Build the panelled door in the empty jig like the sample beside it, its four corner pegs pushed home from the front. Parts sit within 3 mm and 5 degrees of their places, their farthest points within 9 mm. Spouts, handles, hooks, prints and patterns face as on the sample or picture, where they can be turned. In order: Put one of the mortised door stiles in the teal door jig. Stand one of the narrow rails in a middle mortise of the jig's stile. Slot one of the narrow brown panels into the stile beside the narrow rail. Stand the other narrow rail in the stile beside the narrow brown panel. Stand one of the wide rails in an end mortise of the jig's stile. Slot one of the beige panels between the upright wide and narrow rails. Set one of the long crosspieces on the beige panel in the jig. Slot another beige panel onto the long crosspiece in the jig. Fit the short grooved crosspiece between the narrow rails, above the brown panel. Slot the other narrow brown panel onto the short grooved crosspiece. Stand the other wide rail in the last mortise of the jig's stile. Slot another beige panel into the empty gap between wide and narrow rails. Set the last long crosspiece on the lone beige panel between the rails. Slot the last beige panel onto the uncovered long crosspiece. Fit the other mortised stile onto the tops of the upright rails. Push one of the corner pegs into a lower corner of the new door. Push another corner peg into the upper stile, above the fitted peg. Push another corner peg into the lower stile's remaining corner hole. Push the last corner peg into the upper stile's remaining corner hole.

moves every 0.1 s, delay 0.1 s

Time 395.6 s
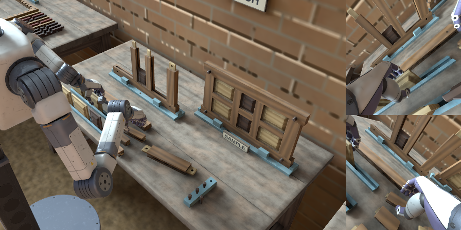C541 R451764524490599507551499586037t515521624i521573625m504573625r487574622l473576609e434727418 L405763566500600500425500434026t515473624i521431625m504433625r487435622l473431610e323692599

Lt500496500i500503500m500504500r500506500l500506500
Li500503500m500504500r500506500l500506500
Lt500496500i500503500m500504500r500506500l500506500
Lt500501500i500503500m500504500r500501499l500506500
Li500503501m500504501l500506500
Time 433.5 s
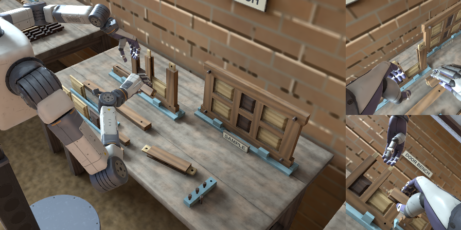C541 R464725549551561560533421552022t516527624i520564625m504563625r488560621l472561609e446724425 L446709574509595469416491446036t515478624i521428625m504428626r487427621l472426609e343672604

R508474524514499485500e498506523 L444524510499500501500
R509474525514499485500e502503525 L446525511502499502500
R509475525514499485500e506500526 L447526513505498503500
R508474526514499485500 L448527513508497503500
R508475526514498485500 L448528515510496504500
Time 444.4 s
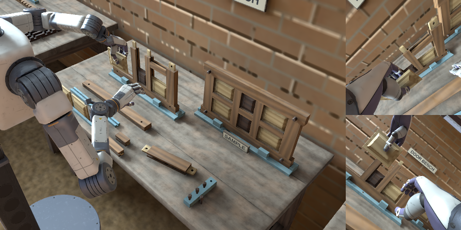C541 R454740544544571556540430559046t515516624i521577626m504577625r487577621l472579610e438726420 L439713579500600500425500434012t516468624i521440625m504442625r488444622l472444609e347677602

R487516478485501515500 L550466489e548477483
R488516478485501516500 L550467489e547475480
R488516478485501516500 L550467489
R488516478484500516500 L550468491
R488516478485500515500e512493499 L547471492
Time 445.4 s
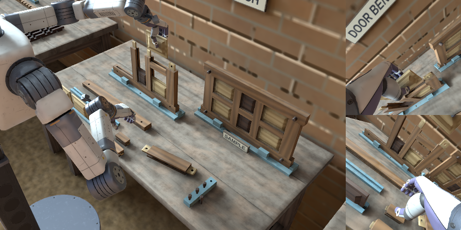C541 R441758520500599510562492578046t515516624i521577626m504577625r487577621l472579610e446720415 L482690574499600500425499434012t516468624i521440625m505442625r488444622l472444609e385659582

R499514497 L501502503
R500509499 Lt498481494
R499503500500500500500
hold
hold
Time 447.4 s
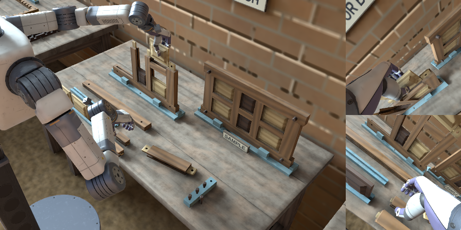C541 R439764518495600505562500578046t515516624i521577626m504577625r487577621l472579610e446720415 L484701575497600497421496439012t516468625i521441625m505442625r488444622l472444609e385665581

hold
L501500500500499500500
L501501500499499501500
L501503500
L500505500
L500506500
L500505500
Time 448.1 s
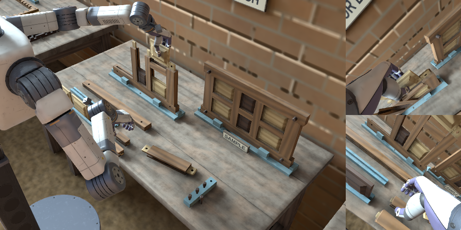C541 R439764518495600505562500578046t515516624i521577626m504577625r487577621l472579610e446720415 L484702575496600496422494438012t516468625i521441625m505442625r488444622l472444609e386666580

hold
hold
hold
L500502500t499477492i499512496m500507497r500505498
L500505500t501469487i499517494m500509496
L499510500t501468486i499517493m500509495r501506497
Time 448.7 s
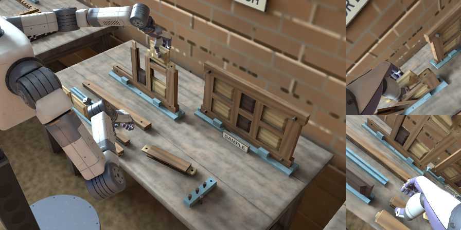C541 R439764518495600505562500578046t515516624i521577626m504577625r487577621l472579610e446720415 L484704575496600496422494438012t516468625i521441625m505442625r488444622l472444609e386666580

L499513500t501468486i499519492m500511495l500501500
L500517500500500501500e499505499
L500520501e499505499
L500523500r500504498
L500524501500499500500
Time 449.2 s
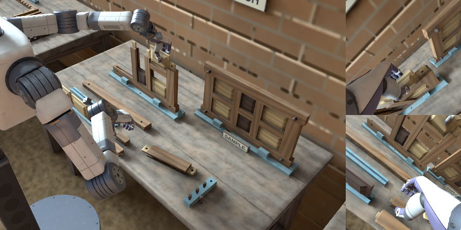C541 R439763518495600505562500578046t515516624i521577626m504577625r487577621l472579610e446720415 L484711575495600496422494438011t516467624i519441625m504443625r488445621l473445609e385669580

L500524501
L500524501
L500524500
L500523500
L500518500
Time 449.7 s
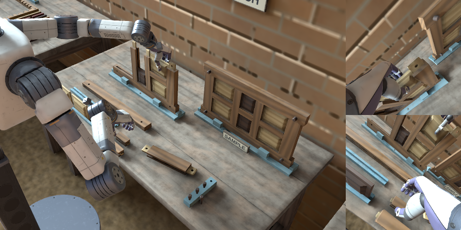C541 R439764518495600505562500578046t515516624i521577626m504577625r487577621l472579610e446720415 L484722576495600496422494438011t515467624i519441625m504443625r487445621l473445609e385675579

L500513500500500501500
hold
L500513501t504466484i501518493m501509496r501502499
hold
hold
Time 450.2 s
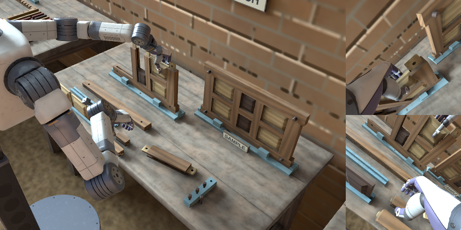C541 R439763518495600505562499578046t515516624i521577626m504577625r487577621l472579610e446720415 L484724576495600497422494438010t515467624i519441625m504443625r487445621l473445609e385676578

R502501501
R503502501 L500512500t503468486i501517494m501509497
R504504502500501501500 L500510500
R504508502 L500507499499501501500t501483494i500509497m500504498r500501500
R503514501 L500502498499502500500t499500500i498501500m499500500r500501500
R502518501500501500500 L500501498500502500500t499502500i498498500m499498500r500498500l500498500
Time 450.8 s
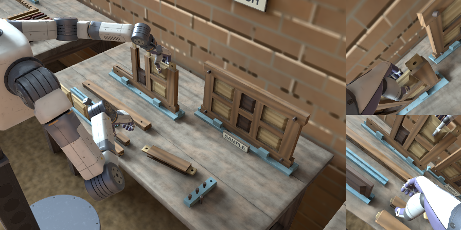C541 R439765518494600505563500578046t515516624i521577626m504577625r487577621l472579610e445720415 L484724576495600496422494438011t517467624i521441626m504442625r488444621l473445609e385676578

R501518500 L500500499t499503500i499496500m500496500r500496500l500495500
R500516500 Lt500507499i500491499m500491499r500491500l500490500
R500511500 Li501491499m500491500r500490500
R499507500 Lt499503500i501496500m500494501r500492501l500491500
Ll500493500
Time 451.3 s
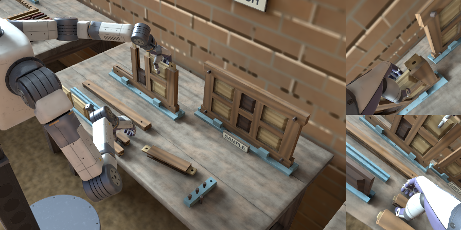C541 R440772518494600505564500577046t515516624i521577626m504577625r487577621l472579610e443722414 L484724575495600497421494439027t516475624i520432625m504434624r488436621l473436609e384676579

hold
Lr500499500
Rt500506500i500495500m500495500r500495500l500496500
hold
Ri500494500m500495500r500495500l500496500
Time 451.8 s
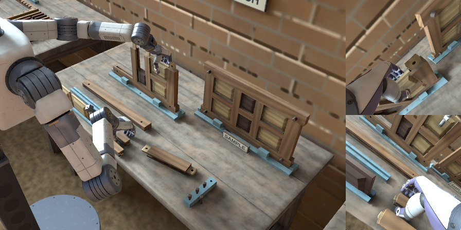C541 R440773518494600505564500577041t515519624i521575626m504575625r487575621l472577610e443722414 L484724575495600496421494439029t515475624i520432625m504431626r488431622l473429609e384676579

Rt500504500i500494500m500495500r500495500l500496500
Rt500504500i500494500m500496500r500495500l500496500
Rt500504500i500494500m500495500r500495500l500495500
Rt500504500i500494500m500495500r500495500l500495500
Rt500499500i500499500m500495500r500495500l500494500
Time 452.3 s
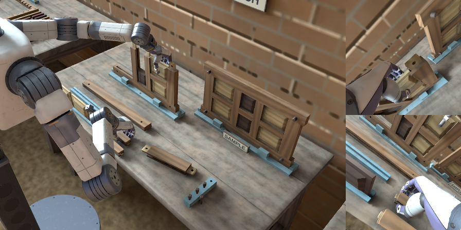C541 R440773518494600505564500577027t515524625i521567626m504567625r487567621l472570610e443722414 L484724575495600497421494439029t515475624i520432625m504431626r488431622l473429609e384676579

Rt500499500m500495500r500495500l501494500
Rm500498500r500495500l501494500
Rt501513497i499492498m500499499r500496500l500495500
Rt502524493i499487496m500497498
Rt503531489i499483494m501494497r501496499
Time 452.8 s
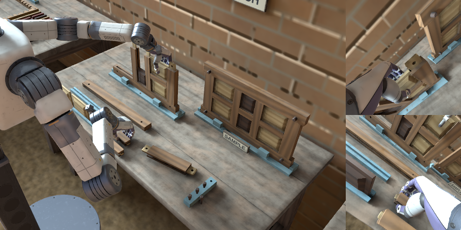C541 R440773518494600505564500577024t515525624i521565626m504564625r487561622l472561610e443722414 L484724575495600497421494439029t515475624i520432625m504431626r488431622l473429609e384676579

Rt502529491r501495498
Rt502527491
Rm500494498
hold
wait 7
R501496500 L500494500
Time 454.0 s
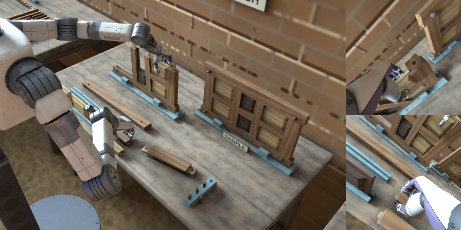C541 R440773518494600505564500577022t516527624i521564625m504563625r488560622l472561610e443722414 L484724575495600497421494439029t515475624i520432625m504431626r488431622l473429609e384676579

R500491500 L500487500
R500481501 L500473500e500485505
R500472502500500499500t500527491 L500462500e502479505
R501467507502500497500 L500453500e504475504
R501467513505500494500 L497453500499500500500e502477505
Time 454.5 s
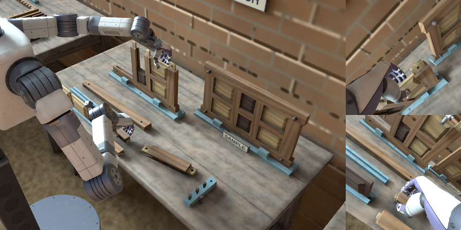C541 R440767518494600505564500577022t516527624i521564625m504563625r488560622l472561610e444721415 L484715575495600497421494439029t515475624i520432625m504431626r488431622l473429609e385671580

R501469522509499490500 L483463502497501498500
R502470529512499487500e497508517 L466478506494501497500
R502471533513500485500e495509519 L450493510493501496500
R501472534514500485500 L443502512492500496500
R502474533514500485500 L440510513494499497500
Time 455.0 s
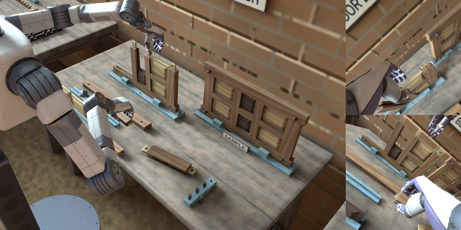C541 R441751530511597520561477576022t516527624i521564625m504563625r488560622l472561610e444724422 L473700577499600491420494441029t515475624i520432625m504431626r488431622l473429609e375668590

R502474533514499485500 L441514513
R503474533514499485500 L442517514499499500500
R502474533514499485500 L443519515500498500500e443510518
R503474533514500485500 L443520516501497500500
R503474533514500485500e496506524 L443521517502497501500
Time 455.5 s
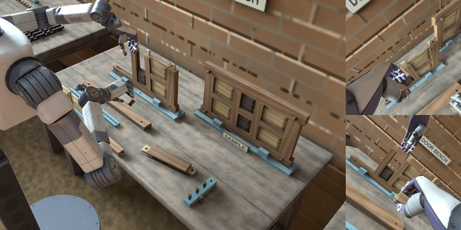C541 R443738547533584542551446567022t516527624i521564625m504563625r488560622l472561610e439728432 L445706583503599486421494439029t515475624i520432625m504431626r488431622l473429609e347676602

R503475533514500485500e498504525 L445521516503497501500
R503475533514499485500 L445521516504497502500
R503474533514499485500 L445522516504497502500
R503475533513499485500 L445522517504497502500
R503475534514500485500 L445522517504497501500
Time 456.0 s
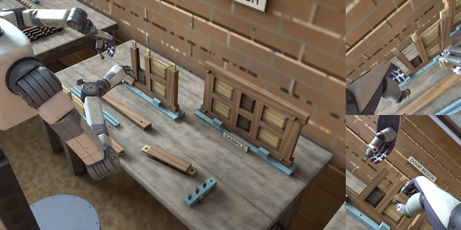C541 R445724564552561560534421552022t516527624i521564625m504563625r488560622l472561610e437730444 L417716591502600492424497435029t515475624i520432625m504431626r488431622l473429609e318678605

R504475534514500485500 L446522517504497501500
R504475534514500485500e505494533 L447522516503497502500
R504475534514499485500 L451519515503497502500
R504475534514499485500 L463514511503498501500
R505476534514500485500 L476510507502498500500
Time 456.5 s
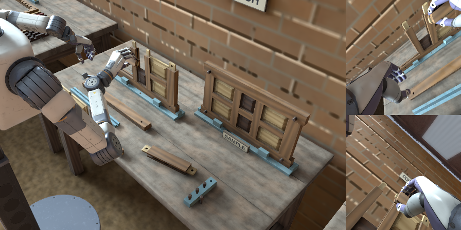C541 R447711581563531571512406531022t516527624i521564625m504563625r488560622l472561610e438729459 L391726599500600498428499431029t515475624i520432625m504431626r488431622l473429609e291673600

R507478534513500486500 L489505504
R509483533511499488500 L496502502
R512492529508499491500t499526491i500484495r500494498
R514500524505500495500
R512505516502500498500
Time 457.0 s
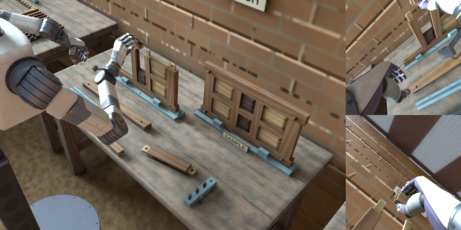C541 R451701597566502575490401511022t516527624i521564625m504563625r488560622l472561610e441721477 L385729601500600500429500430029t515475624i520432625m504431626r488431622l473429609e285670597

R509505510
R505504504
hold
hold
R500500500
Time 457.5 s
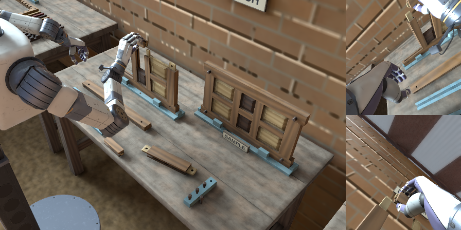C541 R454702602566499575489401509022t515527624i522564626m504563625r487560622l472561610e441718482 L385729600500600500429500430029t515475624i520432625m504431626r488431622l473429609e285671597

hold
R500502500500501500500
R500506500
R500512501501501500500
R500517501
R500518500
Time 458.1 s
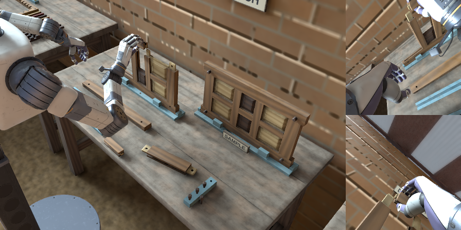C541 R455705602567499574489401509022t515527624i522564626m504563625r487560622l472561610e440718483 L385729600500600500429500430029t515475624i520432625m504431626r488431622l473429609e285671597

R499514500
R500509500
R500504500
hold
Rm500495498r501493497l501499499
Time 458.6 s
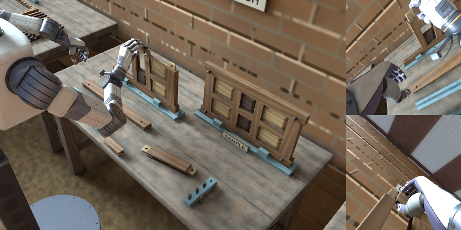C541 R454710602567499574489401509022t515527624i522564626m504563625r487560622l472561610e439718484 L385729600500600500429500430029t515475624i520432625m504431626r488431622l473429609e285671597

hold
hold
R500501500
R501502500501499500500
R500505500
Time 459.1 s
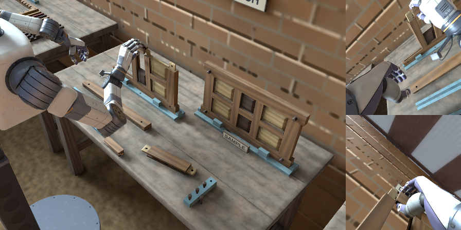C541 R454710602567499574489401509022t515527624i522564626m504563625r487560621l473561609e439718484 L385729600500600500429500430029t515475624i520432625m504431626r488431622l473429609e285671597

R500506500
R500508500
R500508500
R500508500
R500508500
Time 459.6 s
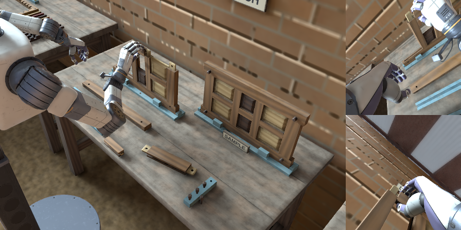C541 R455714602566498575489401508022t515527624i522564626m504563625r487560621l473561609e438718485 L385729600500600500429500430029t515475624i520432625m504431626r488431622l473429609e285671597

R500508500
R500506500
hold
R500501500
hold
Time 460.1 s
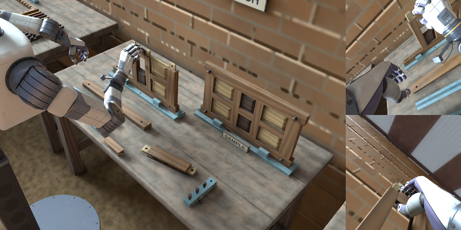C541 R455716602566498575489401508022t515527624i522564626m504563625r487560621l472561609e437718485 L385729600500600500429500430029t515475624i520432625m504431626r488431622l473429609e285671597

Rl499500500
hold
R500502500
R500505500
R500508500l501499500
R500512500
R500513500
R500512500
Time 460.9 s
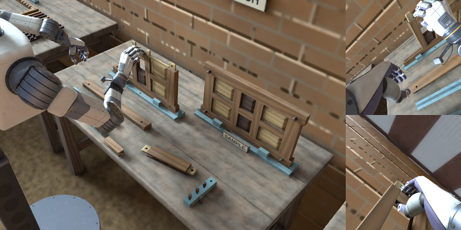C541 R455720602566498575489401508022t515527624i522564626m504563625r487560621l473561609e436718486 L385729600500600500429500430029t515475624i520432625m504431626r488431622l473429609e285671597

R500507500e501497503
R500504500
hold
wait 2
Rt500520494i499488496m500496499r501495498l500499500
R500500500t500507499i500496499m500499500r500498499
